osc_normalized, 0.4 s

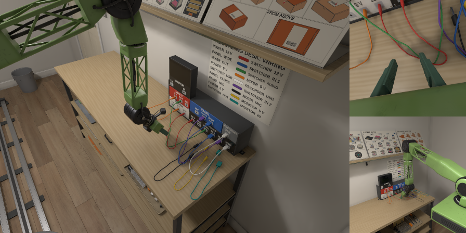R 868 -139 874, 57 -4 -82, -8 -100 0, 55. Base. Camera 327 -777 1676, 53 55 -65, 72 -69 1

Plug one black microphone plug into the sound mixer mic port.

[0.000, 0.000, 0.000, 0.000, 0.000, 0.000, -0.05, 0.000, -0.001, -0.263]
